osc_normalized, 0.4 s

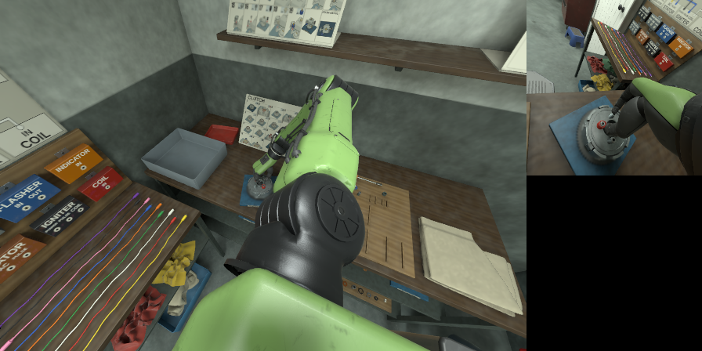R 280 -514 128, 0 1 -100, 68 73 0, 13, tips 15 27 125, 15 66 125, 6 44 74, -10 40 66. Base. Head -66 52. Camera 81 -69 788, 25 -56 -79, -91 -41 0

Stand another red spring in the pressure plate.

[-0.249, -0.221, -0.028, 0.061, 0.001, -0.148, 0.70, 0.000, 0.000, 0.000, 0.000, 0.000, 0.000, 0.000, 0.000, 0.000, 0.000, 0.000, 0.000, 0.000, 0.000, 0.000, 0.000, 0.000]
